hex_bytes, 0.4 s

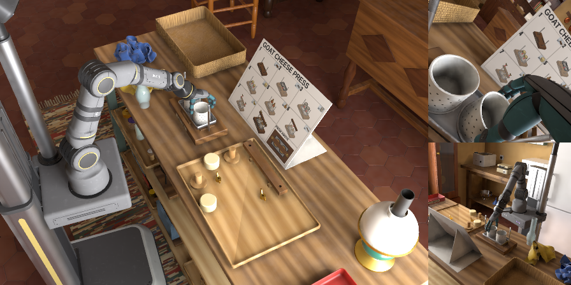R -40 1191 1254, 4 100 2, 89 -4 45, 70, tips 13 -3 105, 17 79 106, 3 80 105. Camera 2084, 0 74 67, 100 -1 0

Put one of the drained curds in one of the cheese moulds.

63A79A5178207ED8600008007EC80080183E7F480080C800
